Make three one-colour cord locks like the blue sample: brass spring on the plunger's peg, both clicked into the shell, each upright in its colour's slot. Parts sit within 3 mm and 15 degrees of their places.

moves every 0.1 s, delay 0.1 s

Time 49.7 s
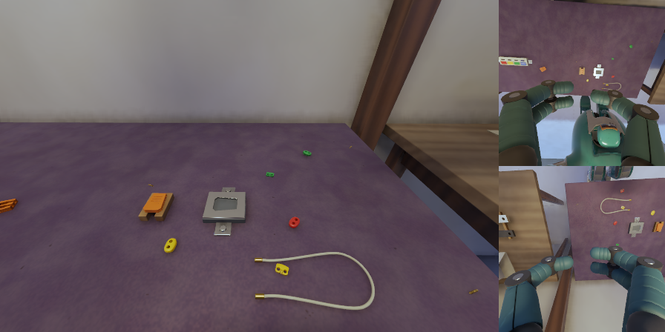C537 R562478293499600500400499502022t500480629i512519630m488519630e624439256 L465450328500600501600500499022t500520629i512481630m488482630e419424278 E500536

R495506504 L492523491500502500500e478498489
R491511506 L488536488500503500500e471504488
R488516509 L486544486500503500500e469512490
R482527515 L486550486499503500500e469519492
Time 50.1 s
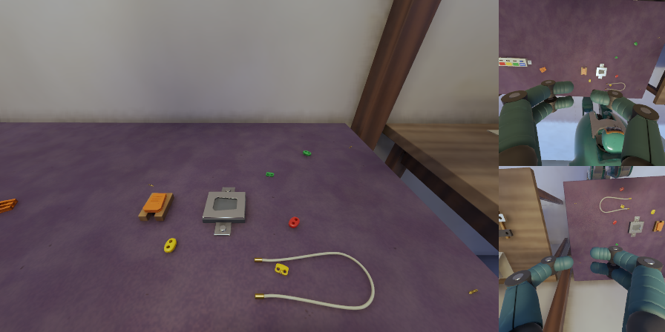C537 R560480295500600500400500502022t500480629i512519630m488519630e623440258 L462458324500600501600500496022t500520629i512481630m488481630e411424275 E500536

R476535520 L486551486499503500500e472519492
R472540522 L487550487499503499500
R472540522 L487548487500503499500
R471542522 L487550486500504500500
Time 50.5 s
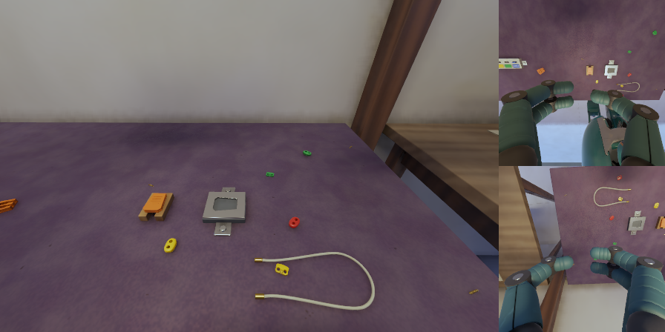C537 R551494303500600500400500502022t500480629i512519630m488519630e616446267 L456480318500600500600500492022t500520629i512481630m488481630e399432271 E500536

R471542522 L487549486500504500500
R471542523 L487550487500503500500
R472542523 L487550487500503500500
R472542523 L487550487499503500500
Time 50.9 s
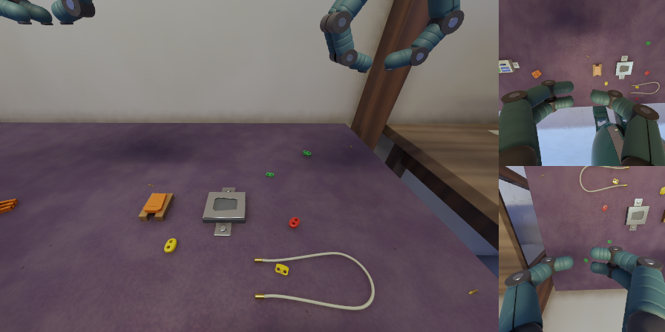C537 R539513312500600500400500502022t500480629i512519630m488519630e605456278 L450502313500600500599500487022t500520629i512481630m488481630e391441268 E500536

R471542522 L488548487499503500500
R471541522 L490541490500502500500
R472542522 L493532493
R473540521 L497517496500501499500
